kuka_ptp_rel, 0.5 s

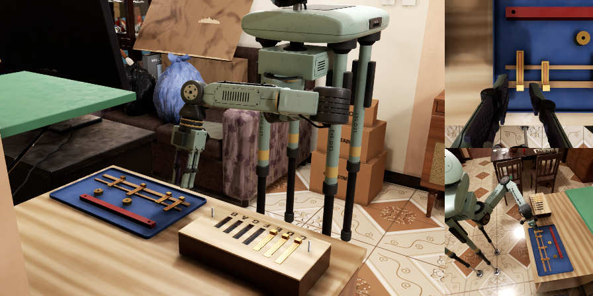R joints -54 104 79 130 -90 -86 -79, 645 -86 79, 31 0 -95, 0 -100 0, 30. Torso joints 615. Base. Camera 1513 684 612, -76 -55 -35, -59 81 0

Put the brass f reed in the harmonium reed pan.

PTP_REL {A1 0.40, A2 -0.53, A3 1.09, A4 0.41, A5 1.14, A6 0.35, A7 -0.70}
